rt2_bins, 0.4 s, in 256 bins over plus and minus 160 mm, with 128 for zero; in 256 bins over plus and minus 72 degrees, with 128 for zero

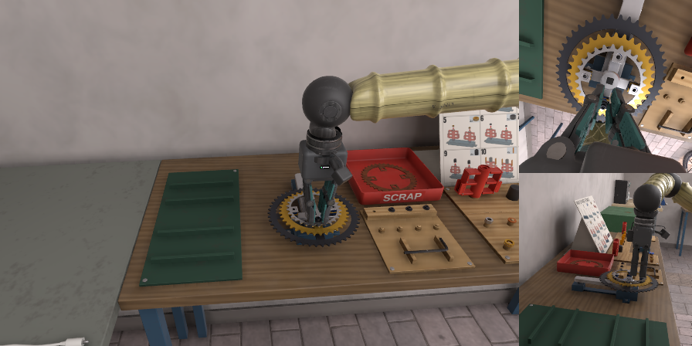R 648 -22 96, 1 1 -100, -20 -98 -1, 15. Camera 119 229 558, 81 -20 -55, -25 -97 -2

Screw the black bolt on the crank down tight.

0 125 137 128 127 128 207 221
